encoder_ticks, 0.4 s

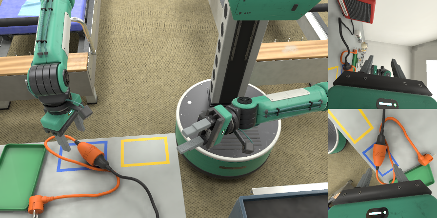R joints 87 79 -95 84 93 -76 -64, 556 -614 94, 10 6 -99, 93 -36 7, 64. L joints 52 -3 -76 77 118 19 20, 625 -312 179, 55 -81 19, -11 16 98, 54. Torso joints 604. Camera 1024 -370 802, -62 1 -78, 1 100 0
3040,2946,962,3007,3109,1186,1317,64,2642,2013,1185,2925,3386,2261,2270,54,604

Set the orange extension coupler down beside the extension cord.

3080,2920,983,2997,3077,1060,1339,64,2642,2012,1184,2925,3387,2261,2269,54,604
